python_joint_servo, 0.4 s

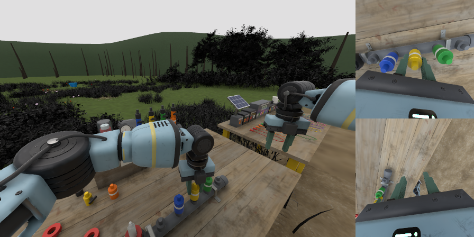R joints 144 44 -107 67 -74 98 -140, 602 -382 230, 0 -1 -100, -32 -95 1, 45. L joints 127 0 -98 73 101 -85 84, 522 -61 104, 0 0 -100, 21 -98 0, 32. Torso joints 380. Base. Camera 217 0 501, 93 0 -37, 0 -100 0
right.servo_j([2.508, 0.764, -1.876, 1.163, -1.299, 1.702, -2.447])
right.gripper.move(0.045)
left.servo_j([2.225, -0.005, -1.718, 1.268, 1.762, -1.475, 1.462])
left.gripper.move(0.032)
torso.move(0.380)
base.move(0.000, 0.000, 0.000)

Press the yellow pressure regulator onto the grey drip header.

right.servo_j([2.503, 0.757, -1.876, 1.147, -1.298, 1.702, -2.456])
left.servo_j([2.181, -0.013, -1.737, 1.253, 1.729, -1.446, 1.456])
left.gripper.move(0.000)
